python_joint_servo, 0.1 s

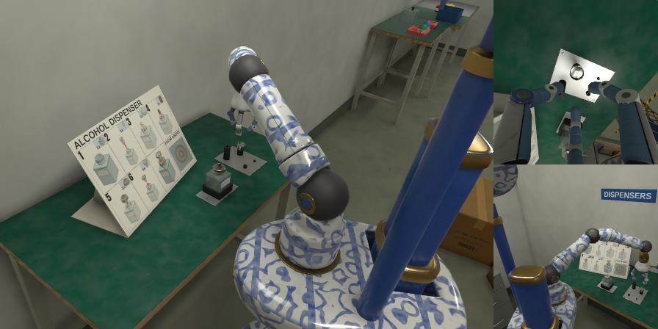R joints 44 58 -48 68 41 72 126, 270 -540 119, -1 1 -100, -80 60 1, 45, tips 0 -30 147, 26 15 146, -26 15 146. Torso joints 533. Base. Camera 226 635 792, 1 -82 -57, -99 -8 10
arm.servo_j([0.775, 1.012, -0.837, 1.188, 0.722, 1.249, 2.197])
arm.gripper.move(0.045)
arm.move_thumb(0.000, -0.030, 0.147)
arm.move_index(0.026, 0.015, 0.146)
arm.move_middle(-0.026, 0.015, 0.146)
torso.move(0.533)
base.move(0.000, 0.000, 0.000)

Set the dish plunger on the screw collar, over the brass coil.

arm.servo_j([0.811, 1.053, -0.818, 1.141, 0.737, 1.233, 2.182])
arm.move_index(0.027, 0.015, 0.147)
arm.move_middle(-0.026, 0.015, 0.147)
